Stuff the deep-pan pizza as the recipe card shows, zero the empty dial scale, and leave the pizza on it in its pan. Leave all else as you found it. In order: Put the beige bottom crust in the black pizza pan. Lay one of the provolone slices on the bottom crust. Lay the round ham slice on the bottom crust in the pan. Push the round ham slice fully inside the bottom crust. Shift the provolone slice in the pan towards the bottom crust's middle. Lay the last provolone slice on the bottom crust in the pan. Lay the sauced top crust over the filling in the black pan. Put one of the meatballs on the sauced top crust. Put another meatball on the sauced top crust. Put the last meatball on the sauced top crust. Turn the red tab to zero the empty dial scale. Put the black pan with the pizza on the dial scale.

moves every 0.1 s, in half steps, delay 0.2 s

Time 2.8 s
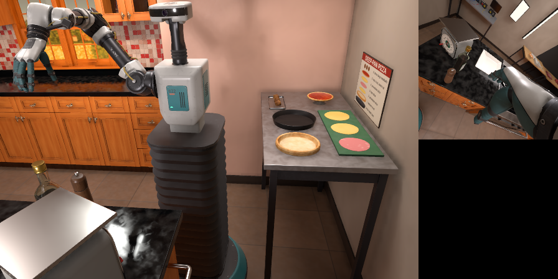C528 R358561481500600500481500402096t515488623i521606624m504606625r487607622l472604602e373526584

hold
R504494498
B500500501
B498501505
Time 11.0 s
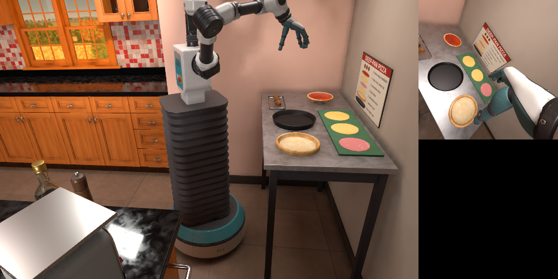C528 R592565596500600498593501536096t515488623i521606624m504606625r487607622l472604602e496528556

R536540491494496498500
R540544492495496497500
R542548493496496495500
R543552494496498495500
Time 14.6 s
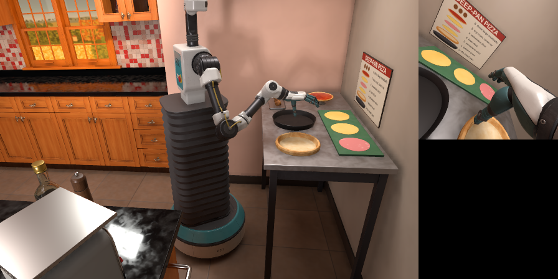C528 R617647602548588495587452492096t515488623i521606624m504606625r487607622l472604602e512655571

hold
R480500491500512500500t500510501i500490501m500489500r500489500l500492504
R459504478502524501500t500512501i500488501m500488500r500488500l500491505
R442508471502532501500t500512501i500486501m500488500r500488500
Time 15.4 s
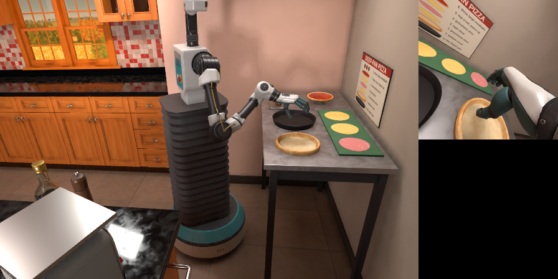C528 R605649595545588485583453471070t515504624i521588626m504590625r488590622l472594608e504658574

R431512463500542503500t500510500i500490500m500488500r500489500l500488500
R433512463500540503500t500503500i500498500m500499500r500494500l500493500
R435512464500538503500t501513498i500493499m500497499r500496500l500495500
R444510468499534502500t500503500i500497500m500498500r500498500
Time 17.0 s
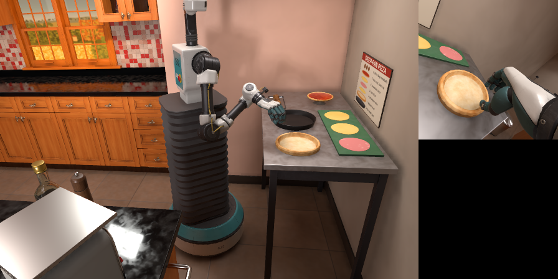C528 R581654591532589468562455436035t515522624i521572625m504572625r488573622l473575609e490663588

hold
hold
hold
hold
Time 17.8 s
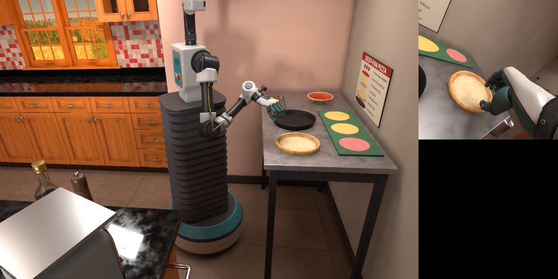C528 R581654596532589468562454437035t515522624i521572625m504572625r488573622l473575609e491663592

hold
hold
hold
hold
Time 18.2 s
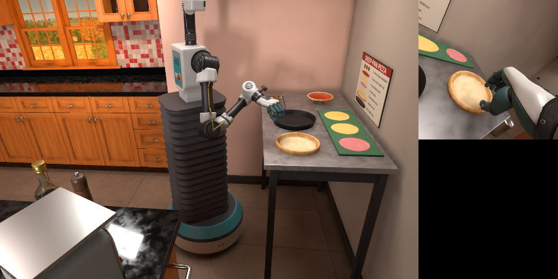C528 R581654595532589468563455437035t515522624i521572625m504572625r488573622l473575609e491662591

hold
hold
R506522499504500505500
R511548495509498509500
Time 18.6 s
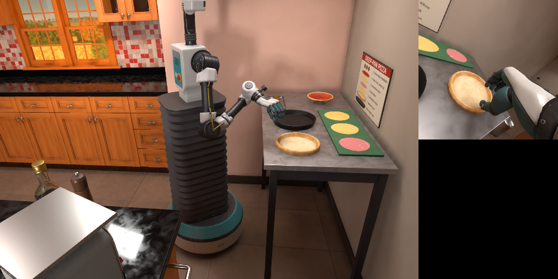C528 R581654595532589468562455437035t515522624i521572625m504572625r488573622l473575609e491662591

R516564492512498514500
R516564492512498514500
R512558494510498510500
R507554497507498507500
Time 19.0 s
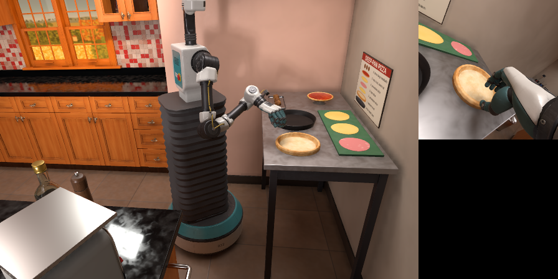C528 R583665594526593474566463434035t515522624i521572625m504572625r488573622l473575609e490659585

R504548501
R502542504502500501500
R501532506
R500520503
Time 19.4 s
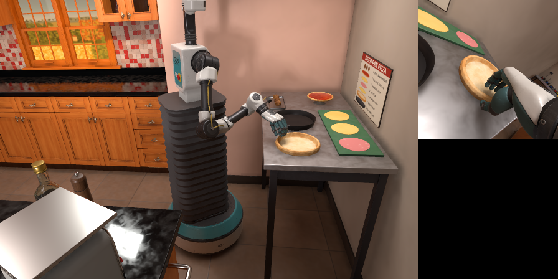C528 R584676593522595478568469434035t515522624i521572625m504572625r488573622l473575609e489657582

R500510503
hold
hold
R502502501t500498501
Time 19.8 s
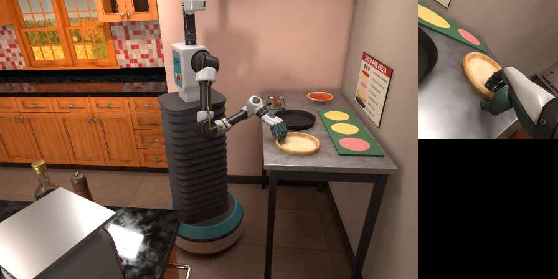C528 R584680593522595479568469433034t515523624i521572625m504572625r488573622l473575609e487658584

hold
Rt500503501i500495500m500495500r500495500l500496500
Rt500504500
Rt500505500i500495500m500495500r500495500l500496500
Rt500504500i500495500m500495500r500499500l500495500
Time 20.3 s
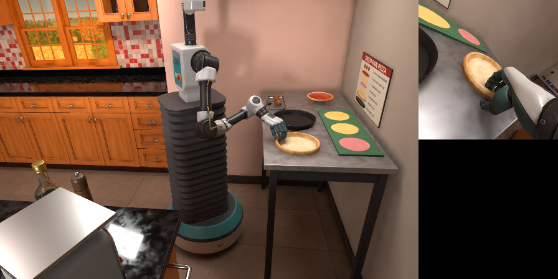C528 R584680593522595479568469433033t515523624i521571625m504572625r488572622l473574609e487658584

Rt500504500i500495500m500495500l500495500
Rt500503500i500495500m500495500r500501500l500495500
Rt500503500i500495500m500495500l500495500
Rt500503500i500495500m500499500l500494500
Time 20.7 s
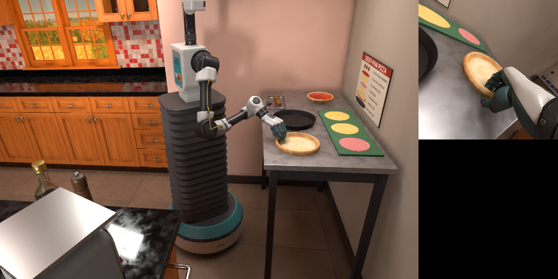C528 R584680593522595479568469433020t515529624i521564625m504565625r488569622l473568609e487658584

Rt500504500i500494500m500501500l500494500
Rt499500500i500498500m500499500r500499500l500493500
Rt500508498i500496498m500497499r500498499l500493499
Rt501516494i499492496m500494498r500497499
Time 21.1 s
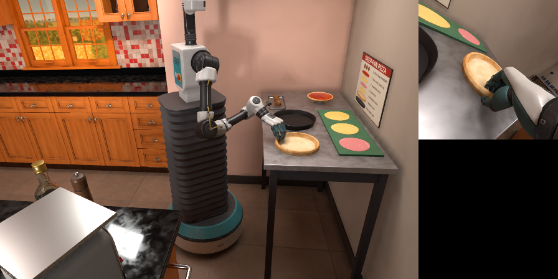C528 R584680593522595478568469434014t515531625i521559626m504562625r488569622l472564610e487659584

Rt502523492i499490496m500494498r500497499
Rl501496500
Ri500490496l501495500
Ri500489496m500495498r500499500
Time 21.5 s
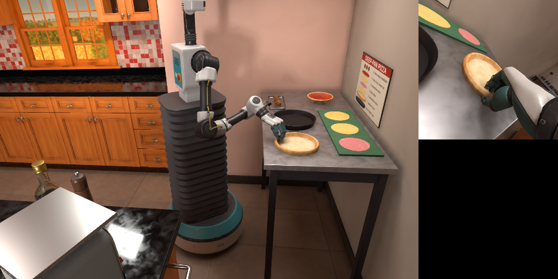C528 R584680593522595478568469434011t515532624i521558625m504560625r488567621l472561610e487659584

hold
hold
R499476504499500494500
R499448504494500488500
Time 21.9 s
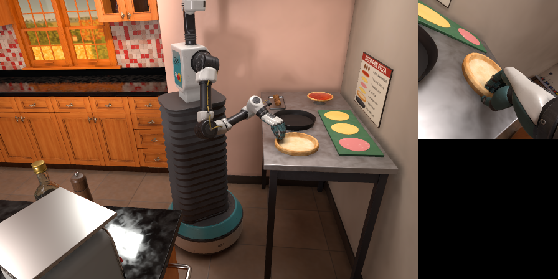C528 R584680593521595477568469434011t515533624i521558625m504560625r488565621l472561610e487659584

R501424508488500482500
R504416512487500484500t501519493m501493497r500498500l500500499
R517414522489488488500i499485494r500497499
R530418531493476493500
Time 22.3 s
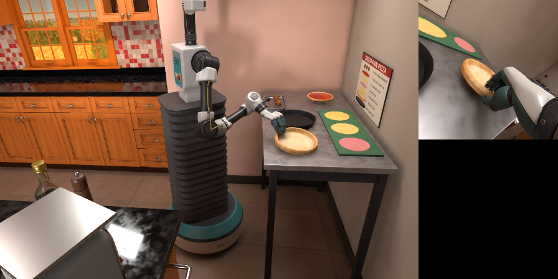C528 R584670593528592472566460436011t516535623i521561626m503561626r487567621l473557610e487659585

R540434540496468495500t500516494l500499500
R544446548498464496500
R540464555500460497500
R533478557500460497500
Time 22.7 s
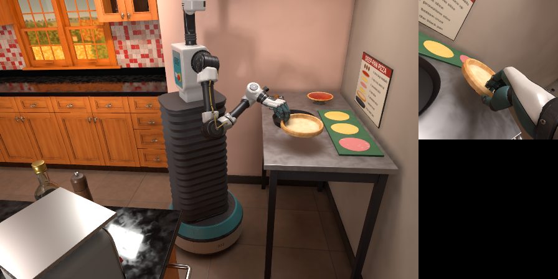C528 R591655600537589475574455450011t517535623i521561626m504561626r487565621l473557609e495659585

R526488557498462496500
R522492559498462496500
R517496563500460497500
R511496564500460497500
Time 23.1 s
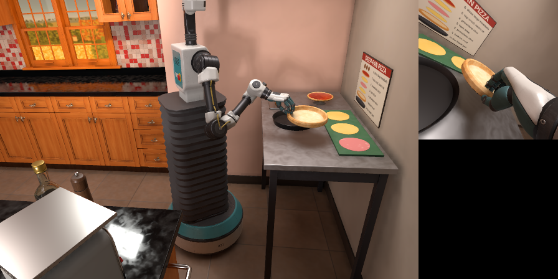C528 R598652611543589486585455472010t516535623i521560626m504560626r487565621l473556609e499660586

R504496564500460497500
R495496563500462497500t499517494i499486495m500492496
R488498562500462497500
R481502562500462497500
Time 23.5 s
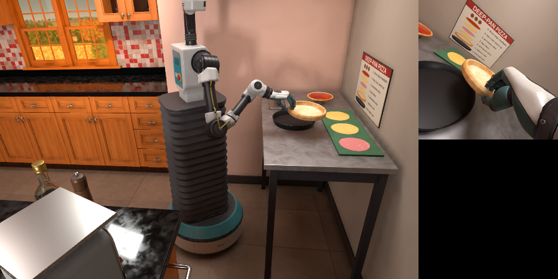C528 R601652624546589498589454497010t516535623i521560626m504560626r487565621l473556609e499661589

R474504558500462497500
R470506552501464498500
R476506542501470498500
R482502532501478498500
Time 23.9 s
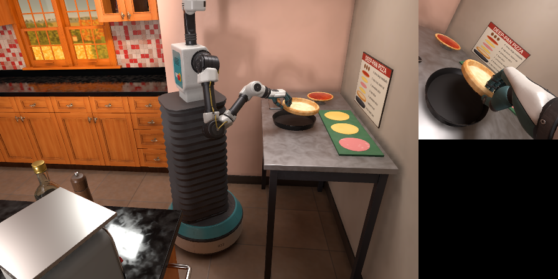C528 R596653636545589510586454521010t516535623i520560626m504560626r487565621l473556609e496662591

R489500519t498516495
R495498511501496498500
hold
hold
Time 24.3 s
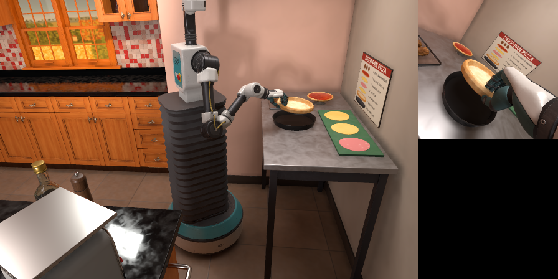C528 R593654641543589517583454531011t516535623i520560626m504560626r487565621l473556609e493662590

R499496502501500496500
hold
R499496504
hold
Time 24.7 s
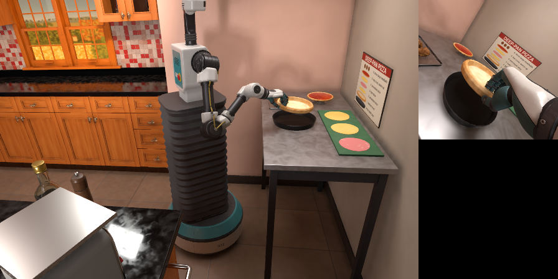C528 R593654641544588517582453532011t515534624i520560626m504560626r487565621l473556609e493661589

hold
R504520501498500503500
R511546498497500508500
R513556499497500508500
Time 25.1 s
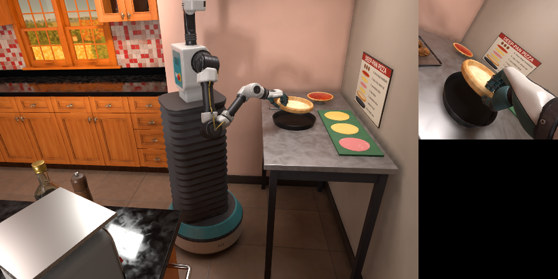C528 R593654641544588517582453532011t515534624i520560626m504560626r487565621l473556609e493662590

R509548501497500505500
R503540502
R500536503
R499534502
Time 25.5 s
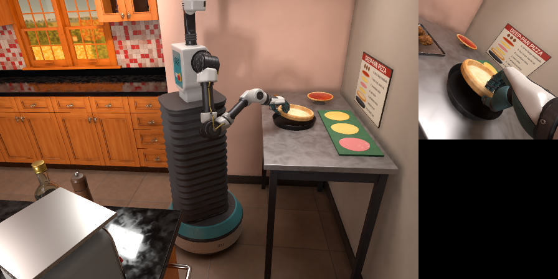C528 R595666641538591515585459533011t515534624i520560626m504560626r487565621l473556609e492663592

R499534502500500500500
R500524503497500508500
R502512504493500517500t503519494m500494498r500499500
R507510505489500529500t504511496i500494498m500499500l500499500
